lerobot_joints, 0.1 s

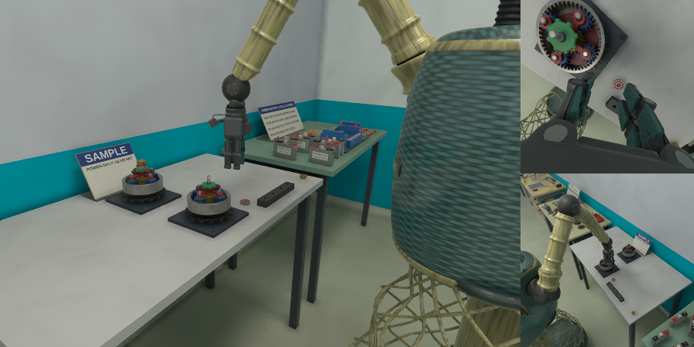R joints 148 3 -2 120 -3 -28 -1, 637 -254 167, 1 1 -100, 0 -100 -1, 47. Torso joints 634. Base. Camera 385 744 483, 15 -93 -33, -98 -17 3
{"j1.pos": 148.2, "j2.pos": 3.1, "j3.pos": -2.0, "j4.pos": 119.9, "j5.pos": -2.7, "j6.pos": -27.7, "j7.pos": -1.0, "grip.pos": 42, "t1.pos": 634.3, "forward.pos": 0.0, "left.pos": 0.0, "turn_left.pos": 0.0}

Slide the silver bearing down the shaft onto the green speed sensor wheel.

{"j1.pos": 146.0, "j2.pos": 4.8, "j3.pos": -4.0, "j4.pos": 121.7, "j5.pos": -4.0, "j6.pos": -23.6, "j7.pos": -2.4, "grip.pos": 42, "t1.pos": 634.3, "forward.pos": 0.0, "left.pos": 0.0, "turn_left.pos": 0.0}
